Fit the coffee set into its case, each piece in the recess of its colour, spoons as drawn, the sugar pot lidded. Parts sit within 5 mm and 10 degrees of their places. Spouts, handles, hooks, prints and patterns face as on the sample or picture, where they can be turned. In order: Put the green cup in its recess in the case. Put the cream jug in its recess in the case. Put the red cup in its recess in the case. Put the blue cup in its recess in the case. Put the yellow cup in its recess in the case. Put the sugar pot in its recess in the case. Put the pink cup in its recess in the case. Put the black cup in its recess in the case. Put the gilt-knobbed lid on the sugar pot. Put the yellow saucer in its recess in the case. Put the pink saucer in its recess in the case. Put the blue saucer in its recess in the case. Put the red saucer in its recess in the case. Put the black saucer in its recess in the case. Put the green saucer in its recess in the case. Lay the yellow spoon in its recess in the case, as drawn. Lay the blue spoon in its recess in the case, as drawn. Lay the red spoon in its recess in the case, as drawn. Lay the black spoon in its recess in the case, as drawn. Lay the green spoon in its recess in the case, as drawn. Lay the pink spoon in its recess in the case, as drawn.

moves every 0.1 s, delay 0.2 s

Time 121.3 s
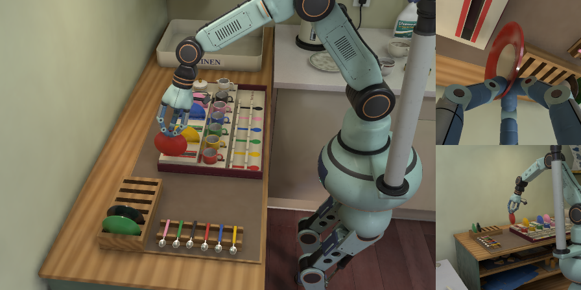C539 R465693500473593475489471405001t500490647i507505645m494504646e561597518

R505510509t500514493i495491496m507489494
R501507502
hold
hold
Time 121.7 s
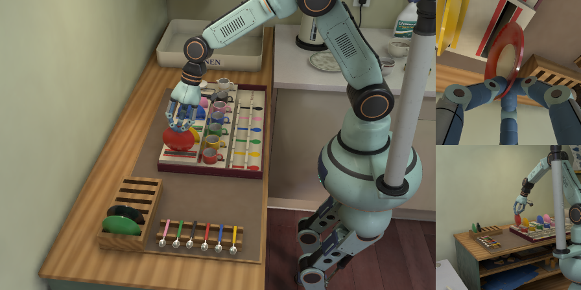C539 R468696506472593474489471405001t500490647i507505646m494504646e562596520

hold
R501502500499500500500
R502505501t500514492i496491496m506489494
R501509502499500500500
R501514502
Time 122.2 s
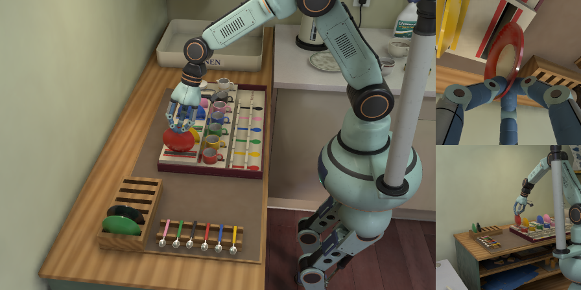C539 R468697506472592474489470405001t500490647i507504646m494504646e562596520

R500517503
R500516502
R500514501
R500512501
